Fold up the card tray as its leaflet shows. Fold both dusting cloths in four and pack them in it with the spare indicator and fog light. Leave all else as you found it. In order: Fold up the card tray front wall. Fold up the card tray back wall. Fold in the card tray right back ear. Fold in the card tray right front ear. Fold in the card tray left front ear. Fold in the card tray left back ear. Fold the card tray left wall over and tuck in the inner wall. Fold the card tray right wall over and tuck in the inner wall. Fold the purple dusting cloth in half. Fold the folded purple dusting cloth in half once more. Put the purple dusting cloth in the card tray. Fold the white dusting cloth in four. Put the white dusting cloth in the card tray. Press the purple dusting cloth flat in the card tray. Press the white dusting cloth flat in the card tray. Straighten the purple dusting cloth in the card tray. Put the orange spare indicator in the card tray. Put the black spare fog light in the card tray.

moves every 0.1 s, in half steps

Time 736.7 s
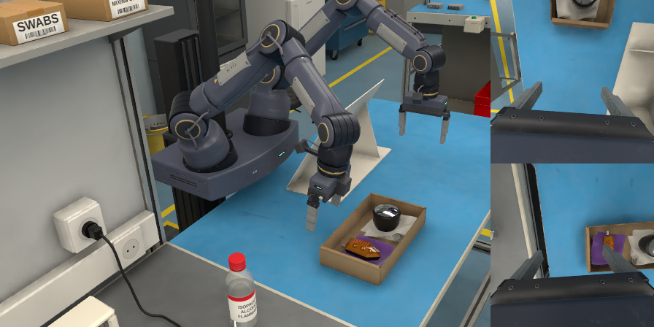C528 R530674504486598510559500581110e512587566 L613672593500600499420500560108e570579650

R496498501 L499498503
hold
hold
hold
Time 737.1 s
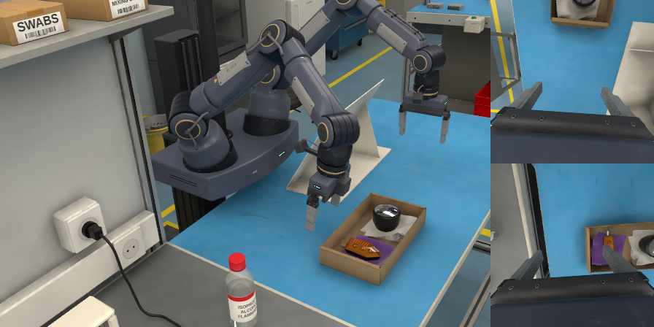C528 R529674504486598510559500581110e512586566 L613672593500600500420500560108e570579650

hold
hold
hold
hold
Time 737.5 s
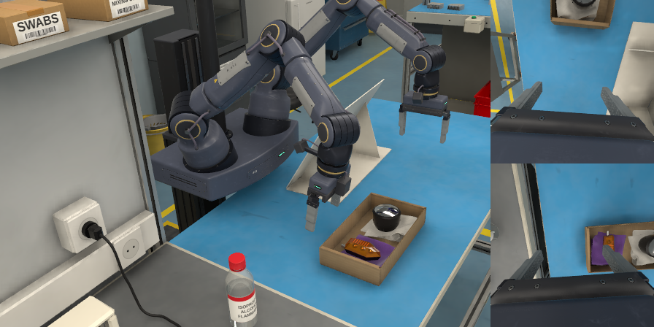C528 R529674504486598510559500581110e512586566 L613672593500600500420500560108e570579650

hold
hold
hold
hold
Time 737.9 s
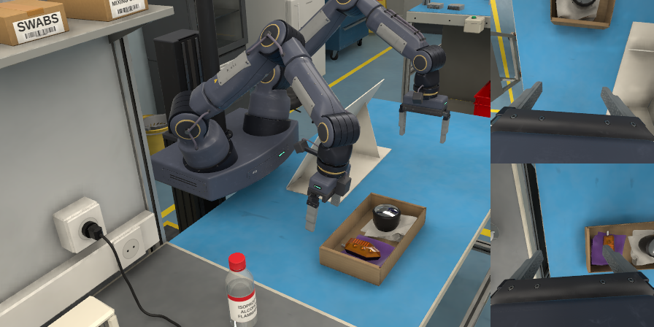C528 R529674504486598510559500581110e512586566 L613672593500600500420500560108e570579650

done
